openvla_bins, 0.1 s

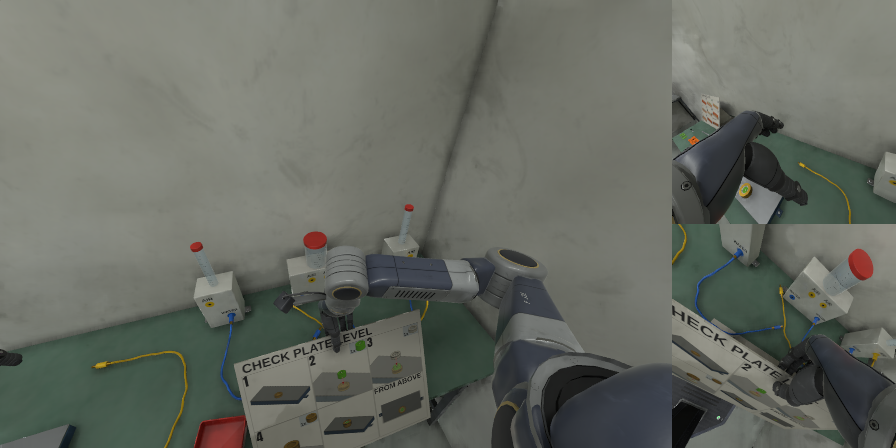R -4 258 525, 12 97 23, -26 -19 95, 11, tips 15 33 125, 21 59 126, 4 59 125, -12 57 122, -28 61 109. L -523 172 353, -2 40 92, 90 41 -15, 96, tips 15 12 123, 21 -106 124, 4 -106 125, -13 -107 122, -28 -104 102. Base. Camera 772, 0 -80 -61

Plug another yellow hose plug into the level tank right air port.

128 128 128 128 128 128 5 128 129 128 128 127 128 128 127 128 128 126 127 128 126 128 128 128 128 128 128 128 255 128 128 128 128 128 128 128 128 128 128 128 128 128 128 128 128 128 128
